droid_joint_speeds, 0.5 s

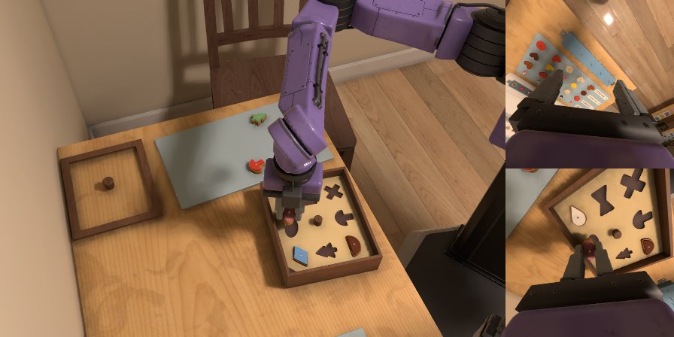R joints 107 79 73 107 -53 -108 32, 462 -396 883, 0 -1 -100, -51 86 0, 23. L joints 132 -9 36 53 9 -99 64, 581 5 1028, 0 0 -100, 0 100 0, 94. Torso joints 668. Base. Camera 921 -141 1694, -49 -36 -80, -59 80 0

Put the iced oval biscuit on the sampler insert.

[-0.02, -0.02, -0.02, 0.02, -0.05, 0.07, 0.04, 0.81, 0.00, 0.00, 0.00, 0.00, 0.00, 0.00, 0.00, 0.00, 0.000, 0.000, 0.000, 0.000]
